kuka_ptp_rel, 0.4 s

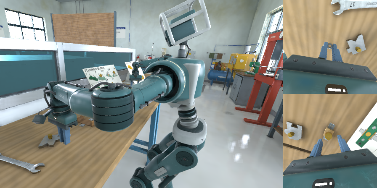R joints 110 57 -117 101 -81 78 -93, 463 -303 79, 1 0 -100, 72 69 0, 49. L joints 80 92 -86 109 88 -85 -75, 346 476 53, -1 1 -100, 100 -3 -1, 16. Torso joints 355. Base. Camera -109 756 412, 41 -86 -31, -89 -44 6

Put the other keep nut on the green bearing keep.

R: PTP_REL {A1 -0.02, A2 -0.03, A3 0.00, A4 -0.05, A5 0.02, A6 0.00, A7 -0.03}
L: PTP_REL {A1 5.68, A2 -2.37, A3 9.57, A4 2.73, A5 5.34, A6 -14.17, A7 15.37}
L: GRIP(0.0)
